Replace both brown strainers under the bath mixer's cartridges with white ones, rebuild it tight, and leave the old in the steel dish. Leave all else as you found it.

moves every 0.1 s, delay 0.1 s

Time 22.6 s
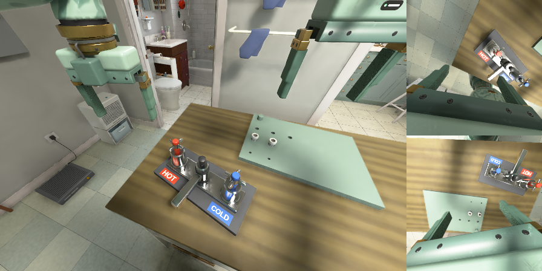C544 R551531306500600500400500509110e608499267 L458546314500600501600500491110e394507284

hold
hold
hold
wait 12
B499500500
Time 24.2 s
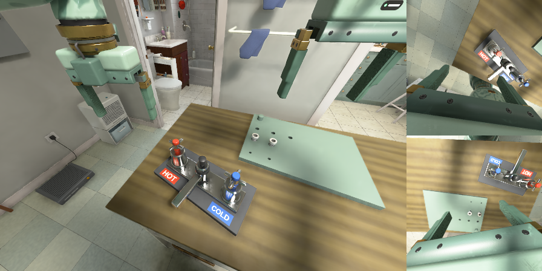C544 R551531306500600500400500509110e608499267 L458546314500600501600500491110e394507284

B497499500
B495498501
B495498501
B500500500
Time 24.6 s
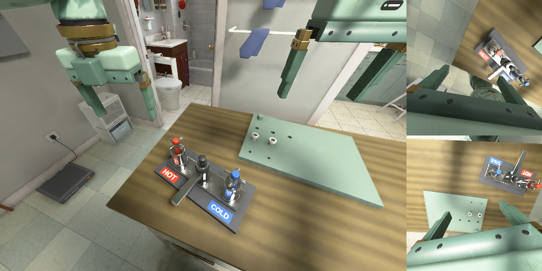C544 R551531306500600500400500509110e608499267 L458546314500600501600500491110e394507285

R498502500500502500500 L498500500
R496506501500505500460 L495501503
R494509497500510500460 L491500502
R491510492500515500460 L487498499
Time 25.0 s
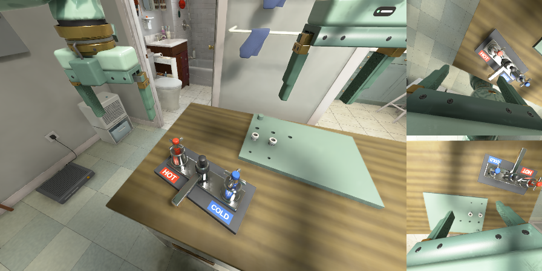C544 R550533306500600500401500514081e608500267 L457547314500600500600500491110e393507284

R487513493500518500480 L482499501e489500489
R484515494500518500500 L479500504e488499487
R484517493500518500500 L478500504e488500487
R484517492500518500500 L478499503e489501488
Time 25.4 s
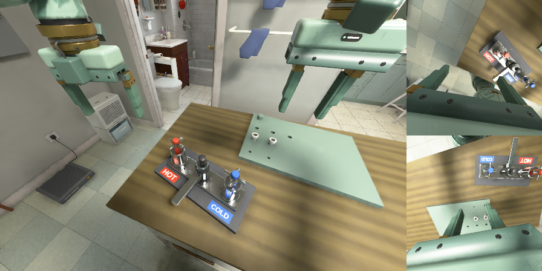C544 R544539303500600500408500539050e607503271 L449546316501600501600499491110e389507280

R484518492500518500500 L478499503e489501488
R484519493500518500500 L478499503e490502489
R484520493500518500500 L478500503e490504490
R485520493500518500500 L479500503e491503490
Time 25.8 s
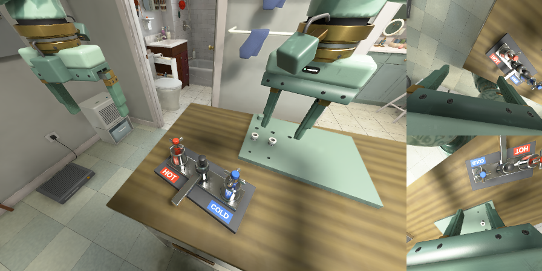C544 R537547300500600500421500562050e604508276 L440546317501600501600500491110e384508275

R485520493500518500500 L479499504e492503491
R484520493500518500500 L479499503e492504491
R484519493500518500500 L478500503e492504491
R484518493500518500500 L478500504
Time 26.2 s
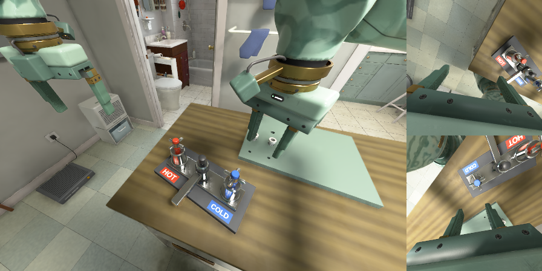C544 R531556298500600500440500580050e601513282 L431546319501600501600500491110e380510271

R485517492500519500500 L478499503
R485517492501518500500 L479499503
R485516494501518500500 L480499503
R487514494500518501500 L482500503
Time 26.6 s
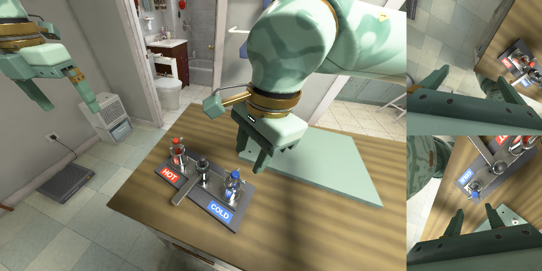C544 R524563295501600500464500593050e596518287 L422546321500600501600500491110e377512268

R490511495500515501500 L486500502
R494508497500511500500 L491499501
R497505498500506500500 L496499500
hold
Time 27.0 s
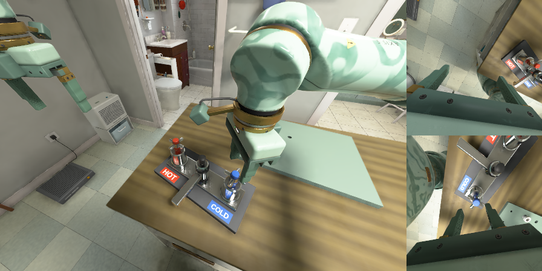C544 R520568293500600500483500599050e592522290 L416546322500600501600500491110e375514266

hold
hold
hold
R499508503e498509503
R499517506
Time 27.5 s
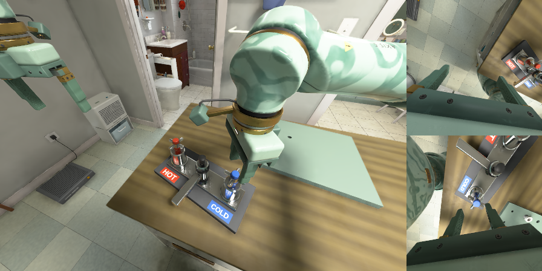C544 R520568293500600500484500599050e592523291 L416546322500600501600500491110e375514266

R500523504
R500524501
R500524499501501500500
R500521499
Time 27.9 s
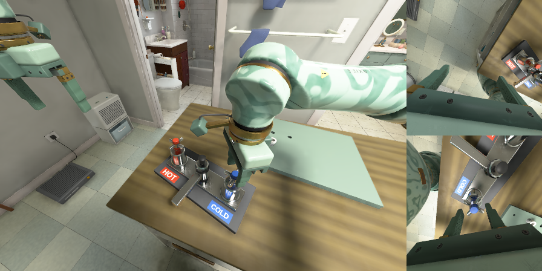C544 R520577295500600500484500599050e592529292 L416546322500600501600500491110e375514266

R500513500
R501505500
hold
hold
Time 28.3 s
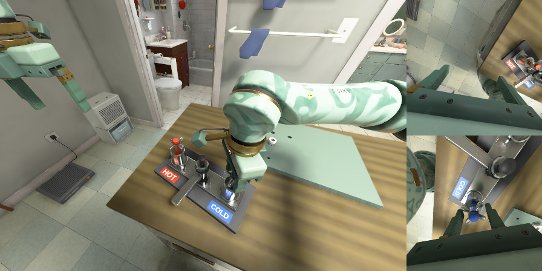C544 R520583295500600500485500599050e592533292 L416546322500600501600500491110e375514266

R500499500500500500460
R500500500500500500460
R500500499500500500460
R499500500500500500490
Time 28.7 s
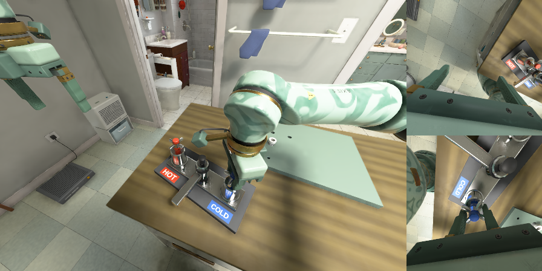C544 R520583295500600500485500599035e592533293 L416546322500600501600500491110e375514266

R499500500500500500490
R499500500500501500490
hold
hold
R500500500500500500500
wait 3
R499495500
R499489500
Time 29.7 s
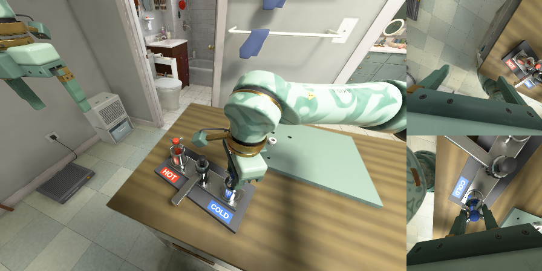C544 R520583295500600500485500599034e592533293 L416546322500600501600500491110e375514266

R499478500
R500470500
R503476499
R508486498
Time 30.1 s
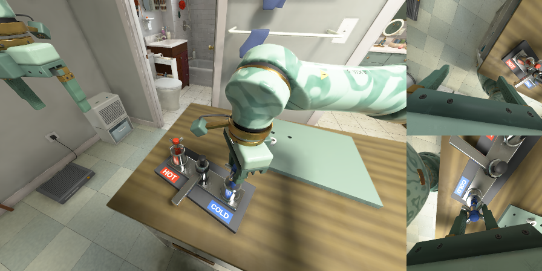C544 R520575295500600500485500599034e592528292 L416546322500600501600500491110e375514266

R516495497
R523502496
R528510495
R531516495
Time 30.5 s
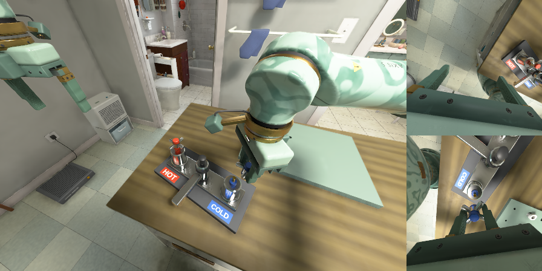C544 R527574294500600500485499599034e598527289 L416546322500600501600500491110e375514266

R533522495
R533526495
R532530495
R532532495500500500500
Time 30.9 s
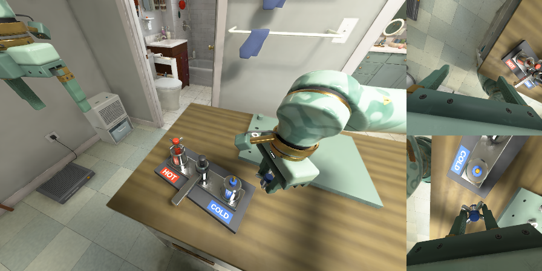C544 R541584292500600501485500599034e611532281 L416546322500600501600500491110e375514266

R532533495
R532533495
R529531496500500500500
R525528496
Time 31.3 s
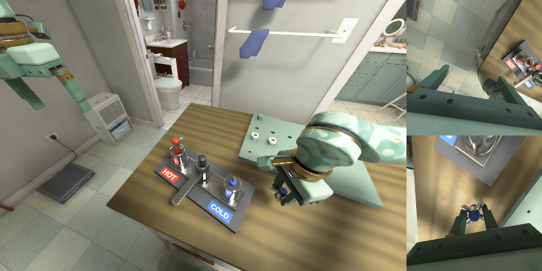C544 R555598290500600501485499599034e623540269 L416546322500600501600500491110e375514266

R518523497500500500500
R512518498
R506510499
hold
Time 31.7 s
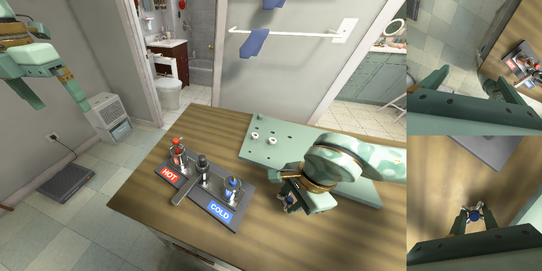C544 R562608289500600500485500599034e628545261 L416546322500600501600500491110e375514266

hold
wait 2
R500503499
R499507499
R499508500
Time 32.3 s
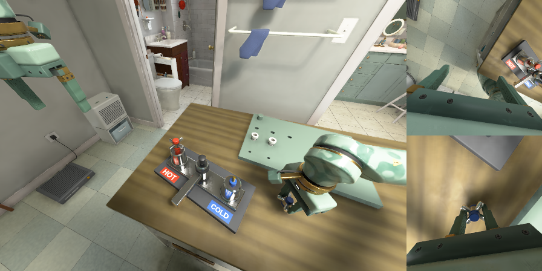C544 R562609289500600500485500599034e628546260 L416546322500600501600500491110e375514266

R500505500
hold
hold
R500499500
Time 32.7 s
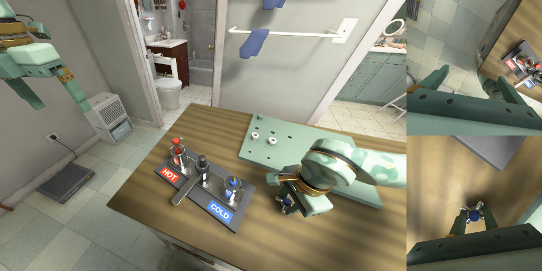C544 R562611289500600501485499599034e628547261 L416546322500600501600500491110e375514266

hold
hold
hold
R500500499500500500516
hold
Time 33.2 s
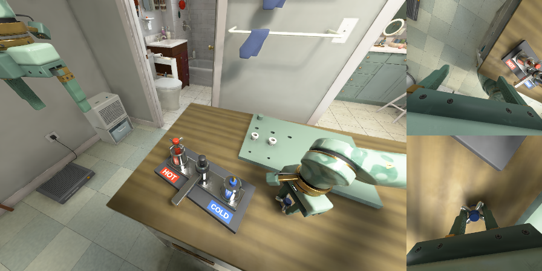C544 R562611289500600500485500599034e628547261 L416546322500600501600500491110e375514266

R500499499
R500493499
R500485500
R500477500
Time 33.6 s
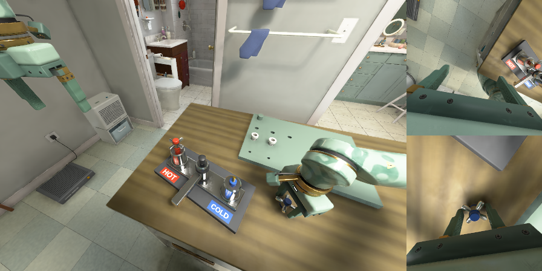C544 R562610289500600500485500599050e628546261 L416546322500600501600500491110e375514266

R500471500
R497466500500502500500
R491463501500506500514
R480463502500511500500
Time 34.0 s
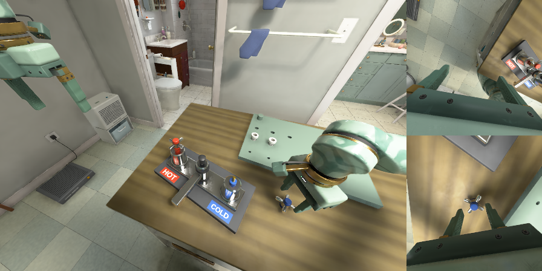C544 R562598289500600501486499599050e628541261 L416546322500600501600500491110e375514266

R469464504499516500500
R460467505499519499500
R455471506500520499500
R452478506501519500500
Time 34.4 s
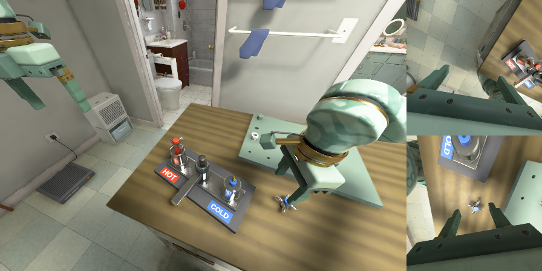C544 R550583291500600500507500600064e619534272 L416546322500600501600500491110e375514266

R452486506501519500500
R455494506500520500500
R459499506500520500500
R469502504501516501500
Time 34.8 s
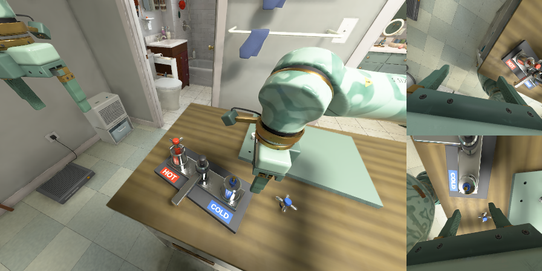C544 R529576294501600500536500593064e601531288 L416546322500600501600500491110e375514266

R480503502501511501500
R490503501501506501500
R497501500
hold
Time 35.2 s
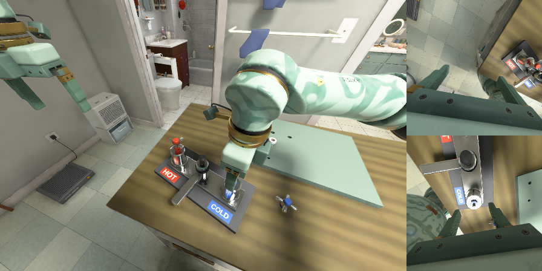C544 R520577295500600500552500586064e591532293 L416546322500600501600500491110e375514266

R501499500500500500500
hold
R500500499
R500503499
